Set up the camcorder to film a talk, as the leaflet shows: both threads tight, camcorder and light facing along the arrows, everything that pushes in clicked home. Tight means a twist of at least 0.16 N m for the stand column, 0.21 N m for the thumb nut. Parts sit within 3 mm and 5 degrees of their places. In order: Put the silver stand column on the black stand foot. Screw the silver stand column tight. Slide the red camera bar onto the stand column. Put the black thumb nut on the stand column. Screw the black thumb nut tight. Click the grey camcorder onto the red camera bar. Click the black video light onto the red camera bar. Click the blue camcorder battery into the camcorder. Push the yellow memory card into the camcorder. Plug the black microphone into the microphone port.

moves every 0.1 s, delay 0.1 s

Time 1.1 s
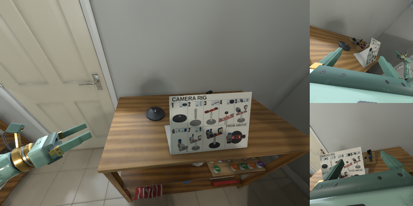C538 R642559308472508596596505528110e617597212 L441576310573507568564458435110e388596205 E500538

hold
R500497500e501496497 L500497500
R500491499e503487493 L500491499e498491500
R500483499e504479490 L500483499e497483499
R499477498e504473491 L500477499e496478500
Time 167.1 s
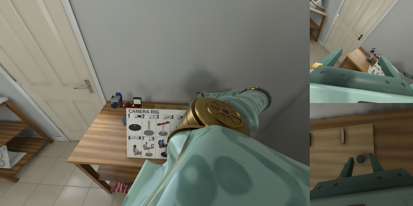C538 R578648411495589545599500511046e591559328 L396576216472507596586458528110e463595118 E437538

hold
R500500499499500500460
R500500499499500500460
R500499500500500500465
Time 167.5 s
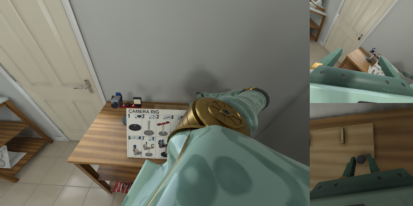C538 R578649411495590544599500511023e591559328 L396576216472507596586458528110e463595118 E437538

hold
hold
R500500500
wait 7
R499487500e504495495
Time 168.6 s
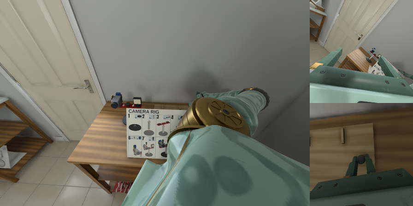C538 R578649412495590544599500511022e591559328 L396576216472507596586458528110e463595118 E437538

R499475499
R498469499
R495467499
R489467499500499500500
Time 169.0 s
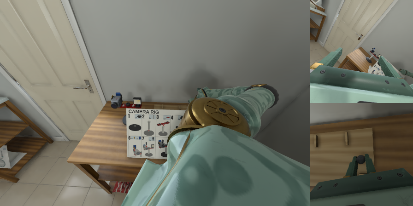C538 R577640411495589544599500511022e593554326 L396577216472507596586458528110e464595118 E437538

R484466498e504482496
R478461498500498500500e503483497
R473458497500497500500e502481497
R467460496499497500500e499482501
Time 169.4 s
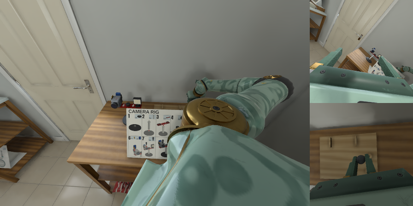C538 R568622411494589544599500513022e595545324 L396576216472507596586458528110e464595118 E437538

R463463496499497500500e497485504
R458467496500496500500e495486507
R454472495500495500500e493490510
R452478495499495500500e489495516
